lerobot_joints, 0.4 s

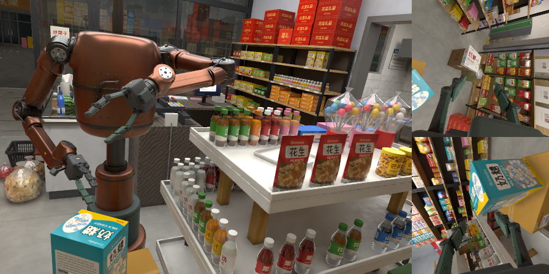R joints -22 29 -31 101 -102 -5 24, 407 -141 996, 86 37 -35, -30 -20 -93, 80. L joints 79 43 -82 103 44 -24 118, 677 -118 1353, 47 -74 -48, -2 -56 83, 80. Torso joints 691. Camera 1469 -173 1585, -86 41 -30, 40 91 12
{"right_j1.pos": -22.0, "right_j2.pos": 29.3, "right_j3.pos": -30.8, "right_j4.pos": 100.9, "right_j5.pos": -101.5, "right_j6.pos": -5.3, "right_j7.pos": 23.8, "right_grip.pos": 58, "left_j1.pos": 78.7, "left_j2.pos": 43.2, "left_j3.pos": -81.8, "left_j4.pos": 102.6, "left_j5.pos": 44.5, "left_j6.pos": -23.8, "left_j7.pos": 118.2, "left_grip.pos": 58, "t1.pos": 690.6}

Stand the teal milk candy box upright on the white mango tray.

{"right_j1.pos": -20.6, "right_j2.pos": 33.6, "right_j3.pos": -36.2, "right_j4.pos": 97.9, "right_j5.pos": -100.4, "right_j6.pos": -15.3, "right_j7.pos": 36.0, "right_grip.pos": 58, "left_j1.pos": 85.2, "left_j2.pos": 37.1, "left_j3.pos": -93.9, "left_j4.pos": 95.6, "left_j5.pos": 72.0, "left_j6.pos": -20.5, "left_j7.pos": 111.0, "left_grip.pos": 58, "t1.pos": 690.6}
